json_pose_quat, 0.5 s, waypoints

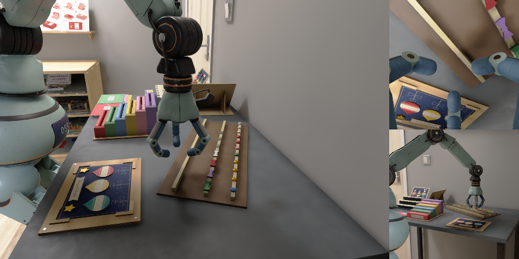R 410 -360 62, -1 0 -100, -4 -100 0, 46, tips 0 -31 133, 27 15 133, -27 16 132. Base. Camera 349 -848 336, 18 90 -40, 98 -19 2
{"arm": {"position": [0.410, -0.360, 0.062], "rotation": [0.001, 1.000, -0.020, -0.005], "gripper": 0.046, "thumb": [0.000, -0.031, 0.133], "index": [0.027, 0.015, 0.133], "middle": [-0.027, 0.016, 0.132]}, "base": [0.000, 0.000, 0.000]}

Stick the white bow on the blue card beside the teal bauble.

{"arm": {"position": [0.505, -0.311, 0.062], "rotation": [-0.002, 0.986, -0.168, -0.002], "thumb": [0.000, -0.030, 0.132], "middle": [-0.026, 0.015, 0.133]}}
